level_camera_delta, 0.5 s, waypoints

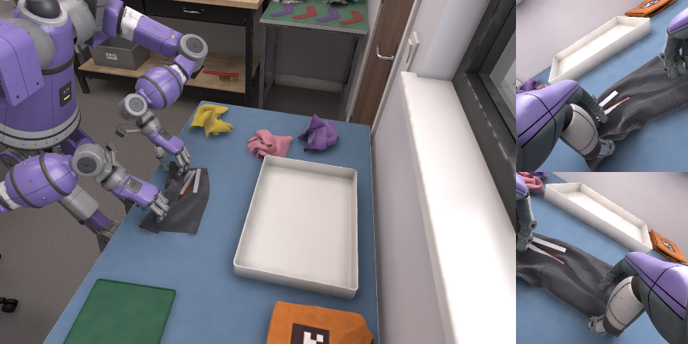R -275 728 596, 6 99 9, 97 -3 -24, 43, tips 15 18 124, 21 76 125, 4 76 125, -12 77 122. L -245 721 751, 1 99 -11, -97 4 23, 30, tips 15 -24 125, 21 -69 126, 4 -69 125, -12 -70 122. Base. Camera 762, 2 69 72, 100 -3 0

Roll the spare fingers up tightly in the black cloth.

R501470487499500501502t501499500i500501500m500501500r500500500 L505477520501508501511t500506500i500494500m500494500r500494500 B500500500
